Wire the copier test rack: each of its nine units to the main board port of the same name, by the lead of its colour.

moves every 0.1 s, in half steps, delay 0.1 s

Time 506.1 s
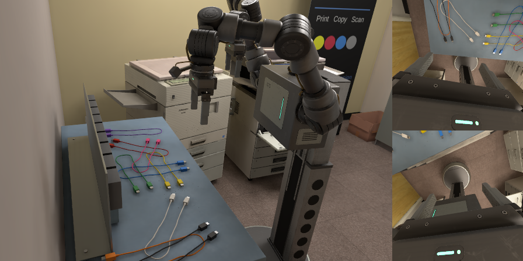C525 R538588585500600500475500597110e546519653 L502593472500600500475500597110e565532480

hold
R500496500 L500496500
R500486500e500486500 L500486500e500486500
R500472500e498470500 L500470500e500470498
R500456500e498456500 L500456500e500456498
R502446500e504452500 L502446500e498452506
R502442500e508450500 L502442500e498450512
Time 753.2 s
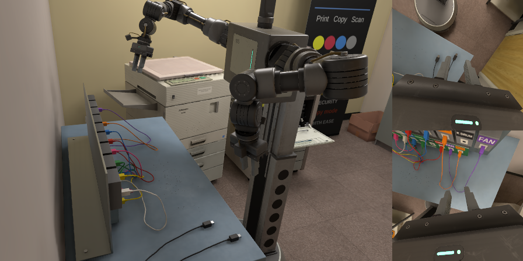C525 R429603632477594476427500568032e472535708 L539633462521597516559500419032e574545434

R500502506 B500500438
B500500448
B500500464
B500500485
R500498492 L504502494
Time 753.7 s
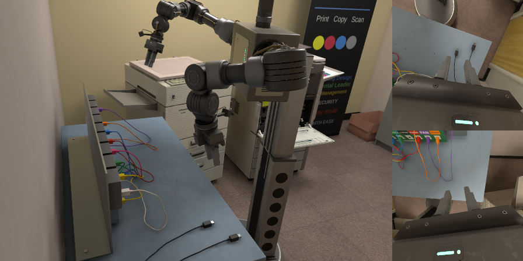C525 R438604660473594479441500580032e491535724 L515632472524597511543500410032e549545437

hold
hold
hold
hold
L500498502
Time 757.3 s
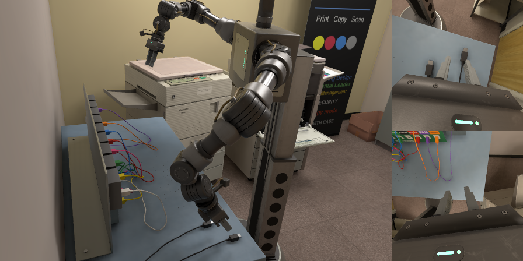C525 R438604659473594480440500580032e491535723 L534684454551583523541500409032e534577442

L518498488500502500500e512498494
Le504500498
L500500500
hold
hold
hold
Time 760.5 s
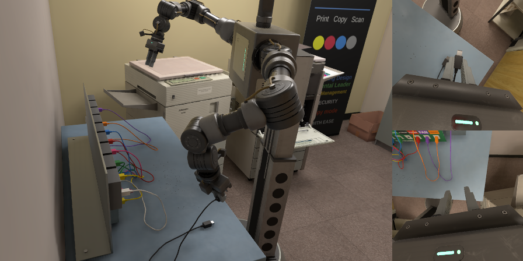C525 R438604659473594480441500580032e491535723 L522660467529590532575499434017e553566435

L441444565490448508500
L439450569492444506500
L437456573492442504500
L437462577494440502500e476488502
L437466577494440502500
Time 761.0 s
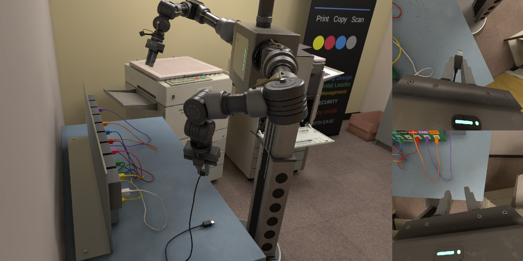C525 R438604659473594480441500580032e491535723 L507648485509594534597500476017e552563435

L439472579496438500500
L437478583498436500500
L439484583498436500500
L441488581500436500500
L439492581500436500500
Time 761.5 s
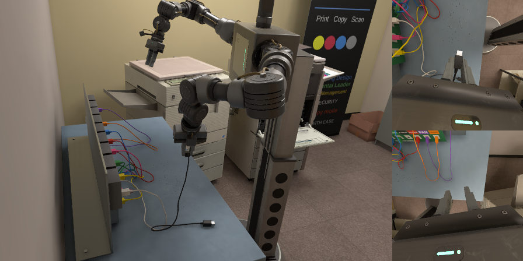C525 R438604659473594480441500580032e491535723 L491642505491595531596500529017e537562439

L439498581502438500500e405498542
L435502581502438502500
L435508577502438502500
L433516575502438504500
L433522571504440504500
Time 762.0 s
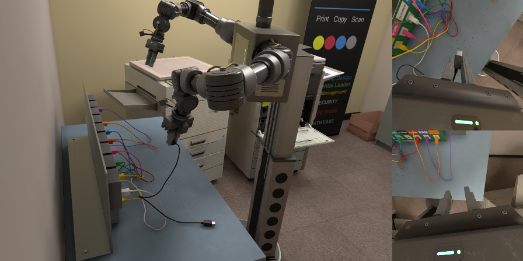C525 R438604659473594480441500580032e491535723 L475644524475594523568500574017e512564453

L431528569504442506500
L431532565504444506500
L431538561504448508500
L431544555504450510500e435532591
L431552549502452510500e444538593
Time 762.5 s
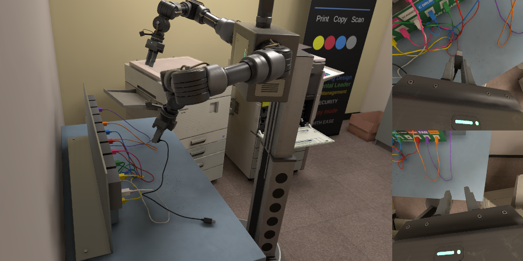C525 R438604659473594480441500580032e491535723 L458653540462592511527500596017e492570475

L431556545502454510500e452540593
L431558543500458512500
L431558541500458512500
L435558539498460512500
L433558537498460512500e486564594
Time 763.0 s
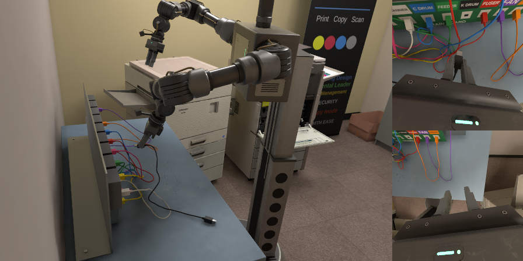C525 R438604659473594480441500580032e491535723 L441667552452588495490500600017e482582498

L429560535498462512500e499580590
L426560527498464510500e511588582
L424558511498472508500e519580564
L424554497498480506500e515556554
L434542485498490504500e509528534
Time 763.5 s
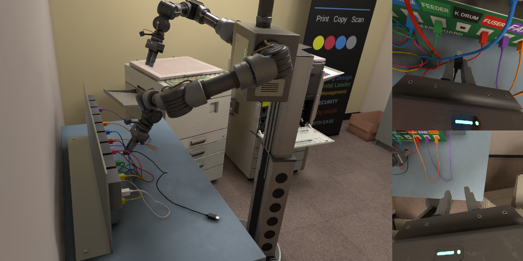C525 R438604659473594480441500580032e491535723 L423681558449584480464500593017e483600518

L448528483e500508524
L470516484
hold
hold
hold
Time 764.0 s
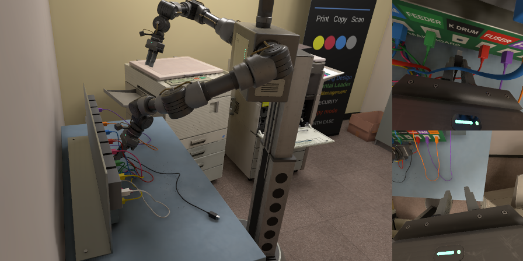C525 R438604659473594480441500580032e491535723 L415685556449583479463500593017e484601521

hold
hold
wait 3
L500500498
hold
hold
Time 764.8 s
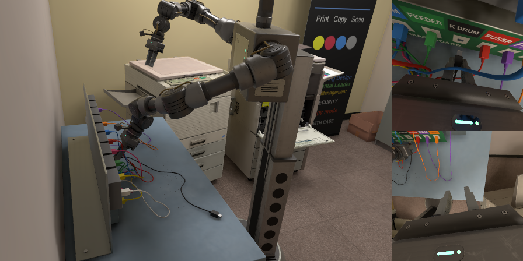C525 R438604659473594480441500580032e491535723 L415685555449583479463500593017e484601521

hold
L486496490
L472494480
L468496481
L476498486
L478498490
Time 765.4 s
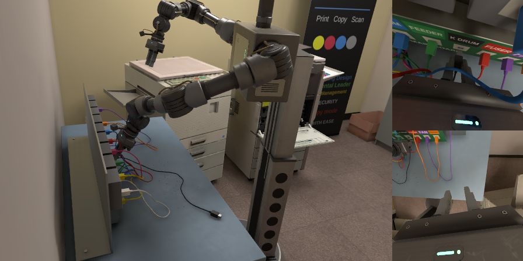C525 R438604659473594480441500580032e491535723 L411685553449583479463500593017e483600522

L478498490500500502500
L474500488500500504500
L472498486498498506500
L474498486
hold
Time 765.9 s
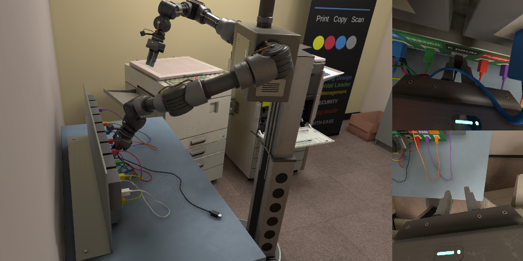C525 R439603659472594480441500580032e491535723 L408684552448583480463500593017e483600523

hold
L482498490
L492500494500498500500
L502500498502498498500
hold
L502500498
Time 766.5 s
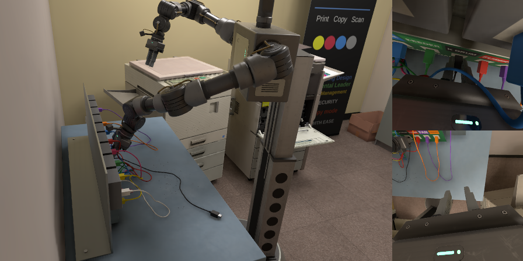C525 R438604659473594480440500580032e490535723 L407684551449583480463500593017e483599522

L502500498
hold
hold
L502500498500500498515
hold
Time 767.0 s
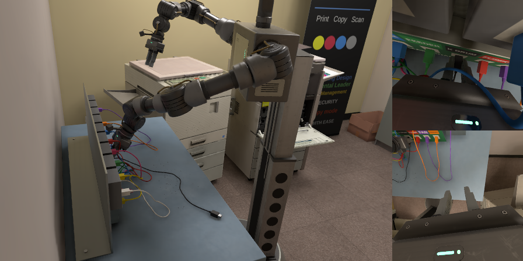C525 R438604659473594480441500580032e491535723 L407684551449583480463500593017e483599523

hold
hold
L508490504
L522472510
L542452509500508498500e495476452
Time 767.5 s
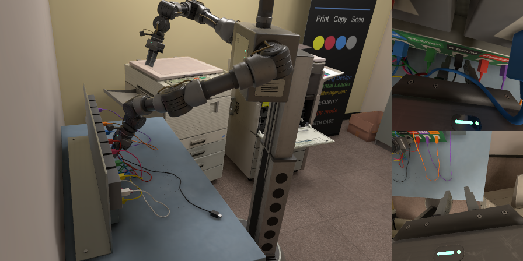C525 R438604659473594480440500580032e491535723 L410682552449584480463500593032e483599521

L562438503502522494500e499468422
L572436489502540490500e506462394
L572446471502556486500e516458378
L569458459502566482500
L567464455500570480500
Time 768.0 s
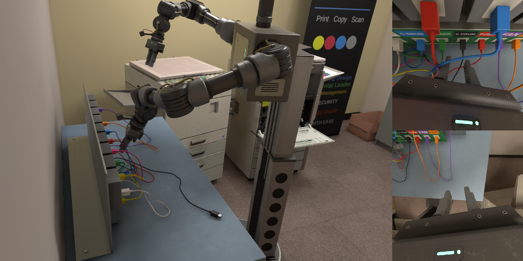C525 R438604659473594480440500580032e491535723 L426669549452588498497500600032e485590496

L565466457498570480500
L567466457496572482500
L567464457494572482500
L567464455492572482500
L565466455490572484500e521448452
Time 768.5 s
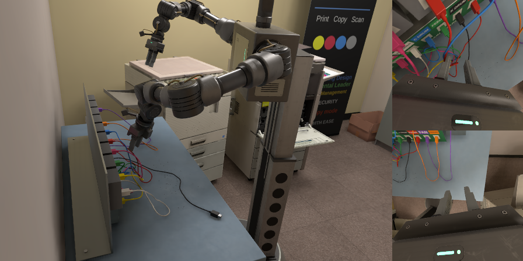C525 R438604659473594480440500580032e491535723 L442660538472594518555501584032e493580476

L565468455488570486500
L565470457488570488500
L565474457488572490500
L567480457488574492500
L565484455490572494500
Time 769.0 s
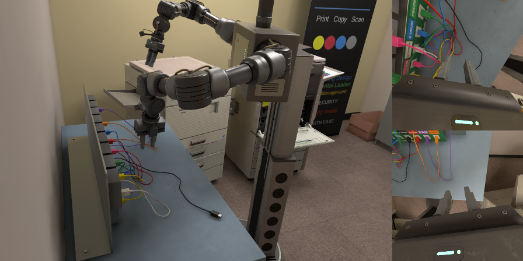C525 R438604659473594480440500580032e491535723 L457653527491598519593501537032e498569467

L565490455492572496500
L565494455494572498500e529476468
L565500457496572500500
L565504457498572500500
L567512457500574498500
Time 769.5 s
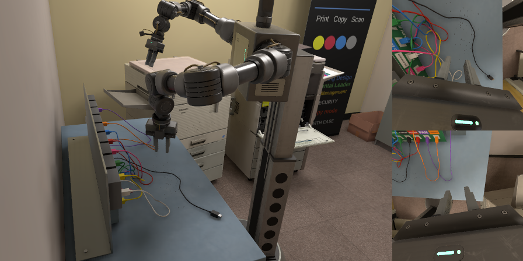C525 R438604659473594480440500580032e491535723 L474652516503599516597501476032e505565459

L565516455502572498500
L565522455504572496500
L565526455506572494500
L565532457506572492500
L565536457508572492500e520508486
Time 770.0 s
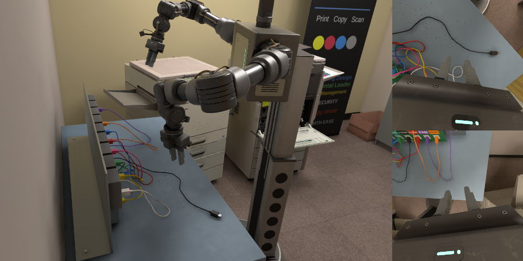C525 R438604659473594480440500580032e491535723 L490658505516598513564500423032e513567452

L563538457506570490500
L563538457506572488500e500502500
L563538457504572488500e494498504
L561538457502570488500e492502506
L565540455500572488500e488514510
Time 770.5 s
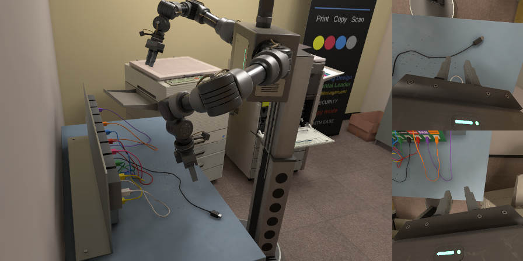C525 R438604659473594480441500580032e491535723 L504666495530595505514501401032e514568451

L563538457498570488500
L561542459498568488500
L557552461496564488500
L546556469496550492500
L526554482498530496500
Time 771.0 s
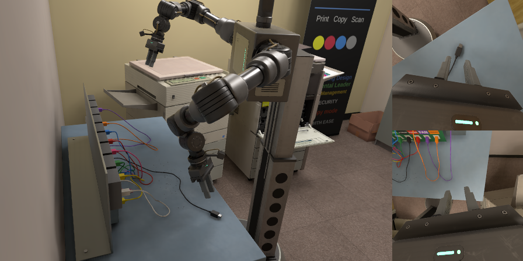C525 R438604659473594480441500580032e491535723 L520679484536591482455500411032e511576455

L510538492
L502520498500504500500
hold
L500500500
hold
hold
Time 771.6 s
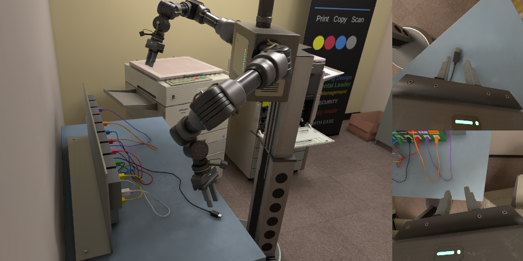C525 R438604659473594480441500580032e491535723 L522684483536591479449500414032e511580456

hold
L506516498
L512534496498498500500
L516546496
L512546498
L506540498
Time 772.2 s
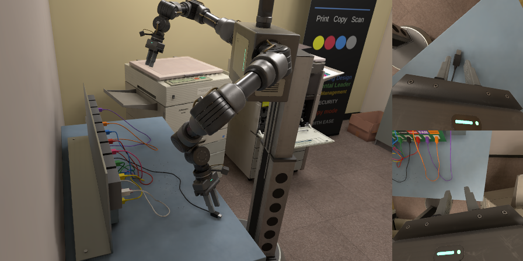C525 R438604659473594480441500580032e491535723 L524692483536591479450500413032e511585457

L502532500
L500518500
hold
hold
L500500500500500500468
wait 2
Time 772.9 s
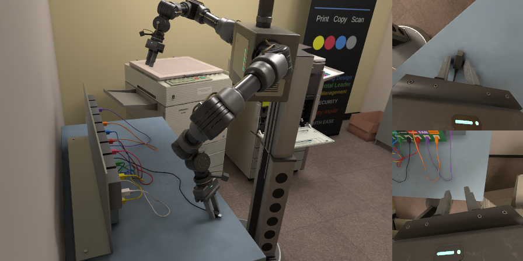C525 R438604659473594480441500580032e491535723 L524697483536591479450500413032e511588459

hold
hold
hold
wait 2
L498474502
L496446504
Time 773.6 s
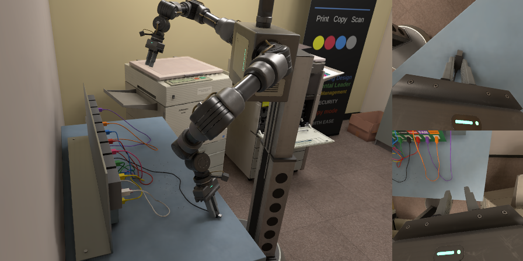C525 R438604659473594480441500580032e491535723 L524696483536591479450500413017e511587458

L488418508500504502500
L486408510502506502500
L476406518504512504500
L470406522504518506500e476424504
L462410529506524508500e468424517
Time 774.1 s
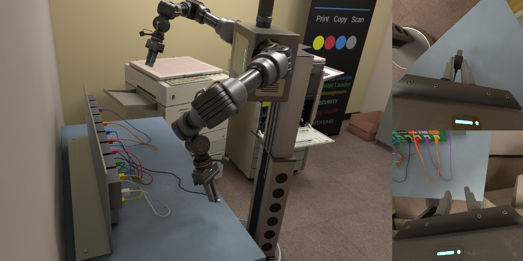C525 R438604659473594480441500580032e491535723 L521678485533592479446500416017e512576455

L457412535508528510500e470422518
Re500500500 L455418539508530510500e470420522
L451420541508534510500e468418529
L447428547510538508500
L439434553510542506500
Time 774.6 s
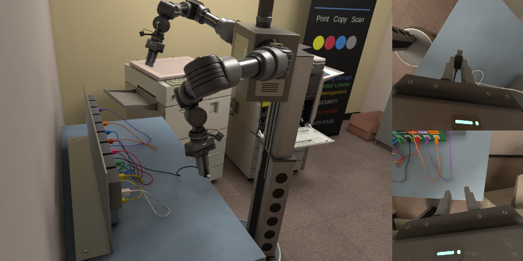C525 R438604659473594480441500580032e491535723 L510657493519596478428499431017e504556460

L433446557508546504500e461434553
L429454561506548504500e455434567
L427466565506552502500e457452569
L425476571506554502500
L425486569504554502500
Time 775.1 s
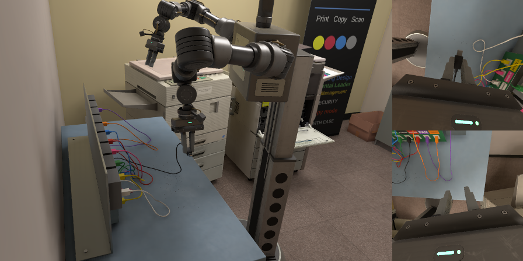C525 R438604659473594480441500580032e490535723 L492643510506598480405500470017e493540476

L423490567502554502500
L421494565500554500500
L419496565498554500500
L417500563498554500500
L417500561498554502500
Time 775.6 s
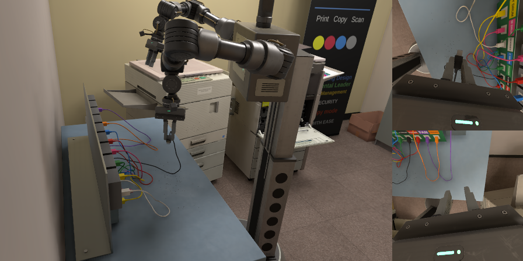C525 R438604659473594480441500580032e491535723 L472641526497598479401500516017e483540493

L417504561496552504500e475498572
L419506557494550504500
L433506545496542504500
L449504535498532504500
L472502516498518502500
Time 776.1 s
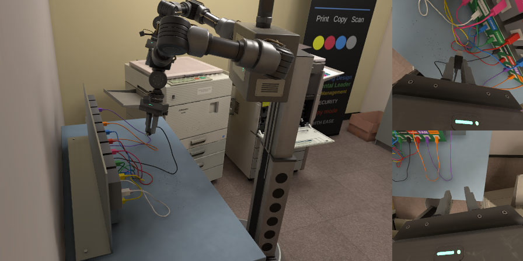C525 R438604659473594480441500580032e491535723 L453642540487597479416500554017e479540508

hold
hold
L502500500
hold
hold
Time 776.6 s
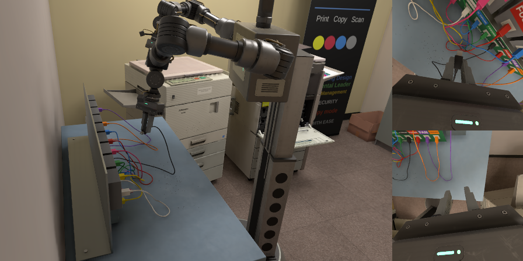C525 R438604659473594480441500580032e491535723 L451642542485597479419500559017e478540509

B500500499
B500500492
B500500480
R502500502 B500500464
R502500506 L500498504 B500500449
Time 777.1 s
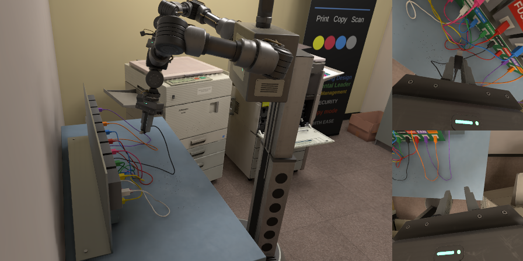C525 R440604663472594481443500582032e497535728 L449642546484597480421500561017e474540514

L500498508 B500500437
R502500508 B500500430
B500500425
B500500423
B500500425
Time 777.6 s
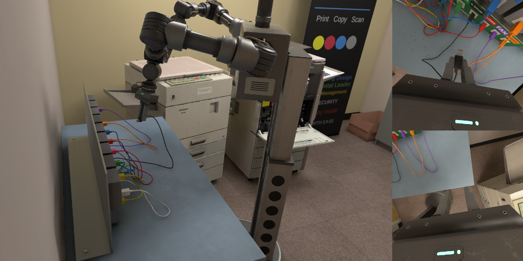C525 R461604696468594488464500593032e533535744 L441642579480597484438500578017e457540544

R502498498 B500500431
B500500438
B500500447
B500500461
R498500496 B500500477
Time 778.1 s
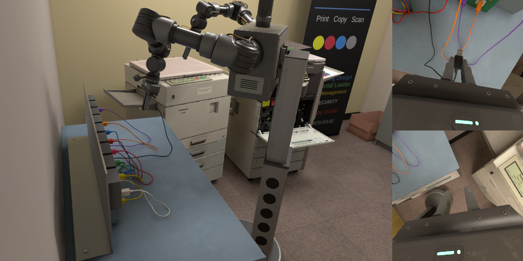C525 R486604719466594495486500599032e565535750 L441642610477597489457500590017e449540570

R496500494 L498500494
R494498492
hold
hold
hold
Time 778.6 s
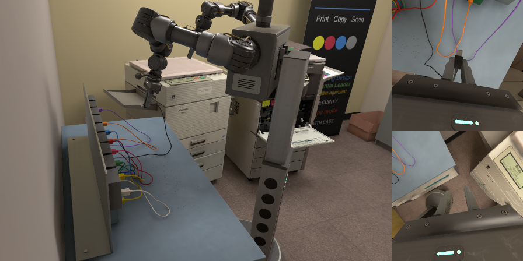C525 R489603721466594496489500599032e567535750 L441642613477597490459500591017e449540571

hold
L480504496498500502500
L454510493498502506500
L428516487496502508500
L414518487496504510500
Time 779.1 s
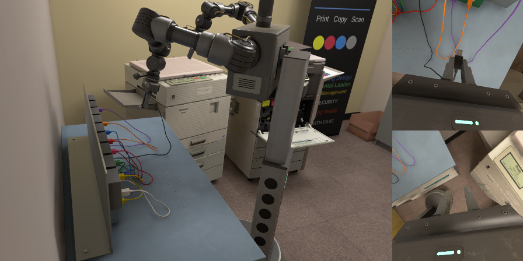C525 R489603721466594496489500599032e566535750 L436643612474596489460500592017e449542571

L408518486496504512500
L408518488496504514500
L410522485496502512500
L412524483496502510500
L416528479
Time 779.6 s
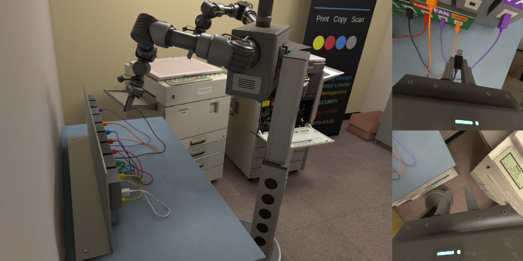C525 R489603721466594496489500599032e566535750 L413649609466593486462500592017e448548571

L420530477498502506500
L436526479
L456520485
L478512492
L492504498
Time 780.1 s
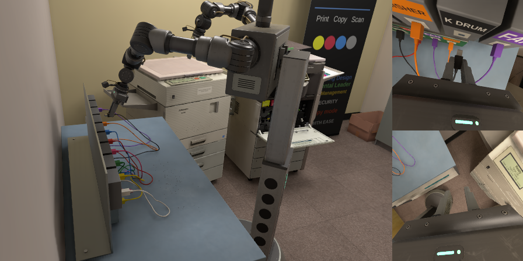C525 R489604721466594496489500599032e566535750 L398655604463592485463500593017e447555571

hold
hold
hold
hold
L486498488
L472496478
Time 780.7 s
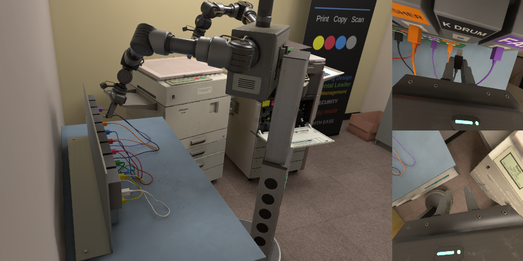C525 R489604721466594496489500599032e566535750 L396655604463592485463500593017e447555571

L468496477
L476498484500500502500
L480500490498500502500
L480500492498500504500
L476498488
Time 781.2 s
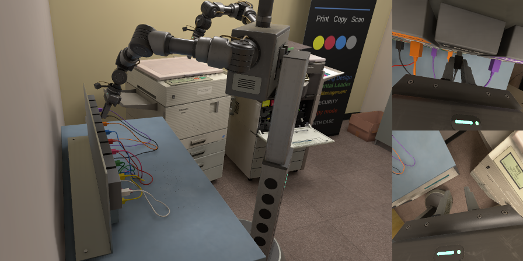C525 R489603721466594496489500599032e567535750 L390655601462591485463500593017e446557570

L470498486498500508500
L472498486
hold
hold
L478498490498498506500
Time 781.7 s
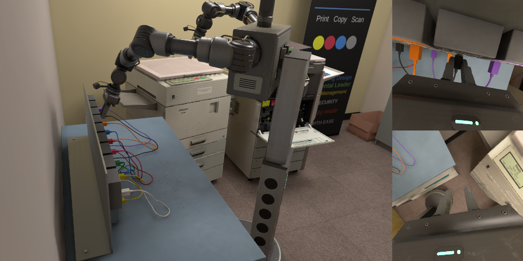C525 R490603721466594496489500599032e567535750 L389655600461591485464500593017e446557570

L490498494498498502500
L502498500500500500500
L506498500502500498500
hold
hold
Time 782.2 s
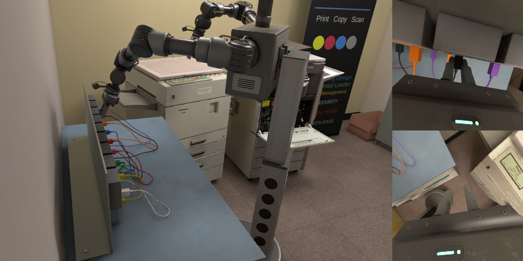C525 R488604721466594496489500599032e566535750 L388655600462591485463500593017e446557570

hold
hold
L502498500500500500500
hold
hold
hold
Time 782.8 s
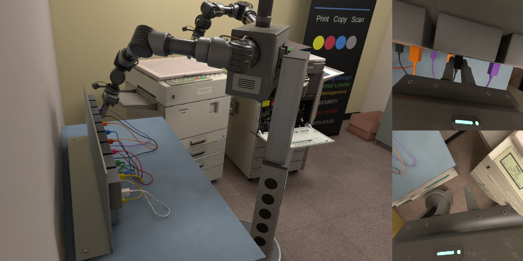C525 R489604721466594496489500599032e566535750 L388655600462591485463500593017e446557570

L502498500
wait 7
L502498500500500500515
hold
hold
hold
L500498500
L512484504
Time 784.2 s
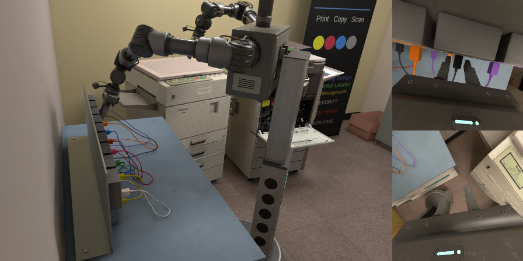C525 R489603721466594496489500599032e566535750 L389655600462591485464500593032e446557570

L528462508500498500500
L550440509500496498500
L568430507500492498500
L588430497502486496500
L604436484502482492500
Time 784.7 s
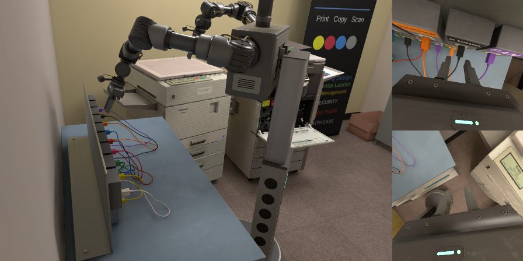C525 R489604721466594496489500599032e566535750 L399643602463592484460500592032e447544566

L612438472504476490500
L611438466506474488500
L603432452508472488500
L589426439510470484500e517424426
L571420425512468482500e524416406
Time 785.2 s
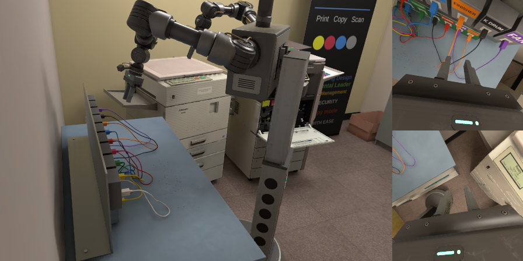C525 R489604721466594496489500599032e566535750 L425627593474595483442499582032e448528551

L555418417514470480500e526432386
L537422415514472482500
L523428418516474484500
L513444434512480486500
L509460452510486490500
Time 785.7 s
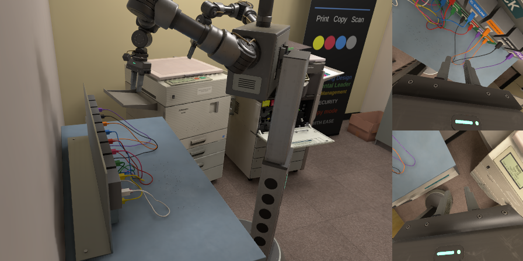C525 R489603721466594496489500599032e566535750 L436608574491599491425499566032e455516523

L506478478504492494500
hold
hold
hold
hold
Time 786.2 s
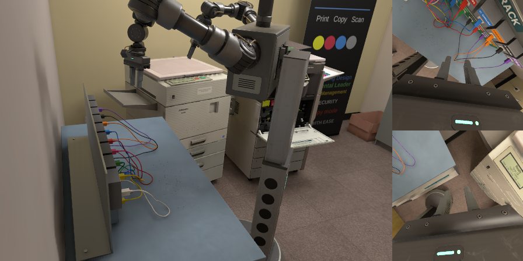C525 R489604721466594496489500599032e566535750 L437604570495600493422500562032e457516518

L500500496
hold
hold
hold
hold
